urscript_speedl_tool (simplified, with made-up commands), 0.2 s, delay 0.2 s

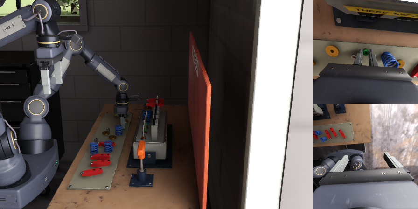R -322 301 1106, 0 100 0, -4 0 -100, 110. L -180 720 1810, 0 100 0, -4 0 -100, 18. Base. Camera 738, 0 32 95, 100 1 0

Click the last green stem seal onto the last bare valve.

right: speedl(in_tool([0.000, 0.000, 0.000, 0.00, 0.00, 0.00]), a=5)
right: rq_move(0)
left: speedl(in_tool([0.000, 0.001, -0.015, 0.00, 0.00, 0.00]), a=5)
left: rq_move(255)
set_base([0.000, 0.000, 0.00])
